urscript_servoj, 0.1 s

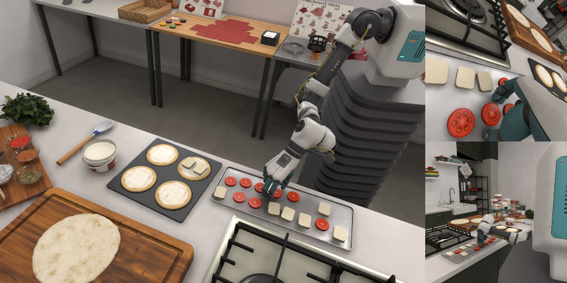R joints 9 24 95 -4 -78 49, 467 -440 20, 0 0 -100, 68 -73 0, 53, tips 15 13 124, 24 81 126, 6 81 125, -10 40 66, -21 39 60. Torso joints 449. Base. Camera 1131 -634 758, -77 -3 -64, -10 99 6
servoj([0.1586, 0.4108, 1.6494, -0.0670, -1.3643, 0.8479])
rq_move(114)
set_thumb([0.015, 0.013, 0.124])
set_index([0.024, 0.081, 0.126])
set_middle([0.006, 0.081, 0.125])
set_ring([-0.010, 0.040, 0.066])
set_little([-0.021, 0.039, 0.060])
set_torso([0.449])
set_base([0.000, 0.000, 0.0000])

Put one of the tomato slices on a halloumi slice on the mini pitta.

servoj([0.1573, 0.4094, 1.6446, -0.0687, -1.3576, 0.8489])
rq_move(113)
set_little([-0.021, 0.039, 0.059])
